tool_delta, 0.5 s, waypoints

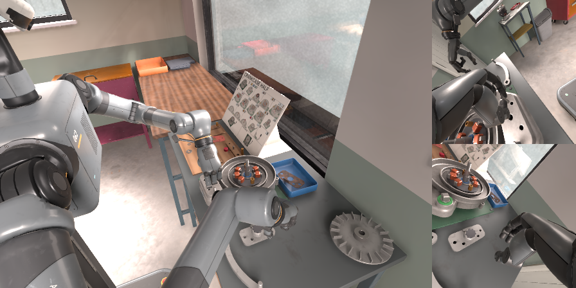R 117 569 389, 0 100 -3, 70 2 71, 30, tips 17 24 123, 26 70 125, 6 70 124, -13 41 66. L -70 586 592, 0 100 2, -36 -2 93, 0, tips 18 -35 107, 25 -55 109, 6 -44 67, -13 -41 60. Base. Camera 702, -5 58 82, 100 8 0

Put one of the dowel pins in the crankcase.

R500500500500500500501t500500500i500500500m500500500r500500500 L501498508500500500500t501498499i500502499m500500500r500500501 B500500500
